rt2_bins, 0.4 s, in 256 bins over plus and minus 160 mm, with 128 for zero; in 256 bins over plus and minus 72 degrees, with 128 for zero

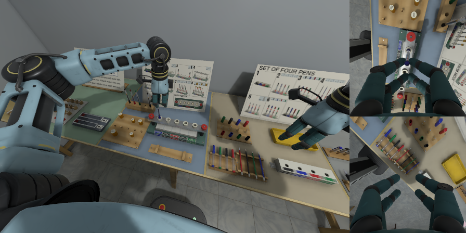R 391 -278 258, 0 0 -100, 76 -65 0, 30, tips 19 -23 131, 19 23 131, -19 24 131, -19 -23 131. L 483 177 199, -4 3 -100, 98 17 -4, 4, tips 19 9 131, 19 -11 131, -19 -4 130, -19 7 130. Base. Head 15 50. Camera 128 19 567, 62 17 -77, 26 -97 0

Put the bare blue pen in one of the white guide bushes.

0 128 128 128 128 128 128 186 128 128 128 128 128 128 128 128 128 128 128 128 128 128 113 128 128 128 255 128 128 128 128 128 128 128 128 128 128 128 128 128 128 128 128 128
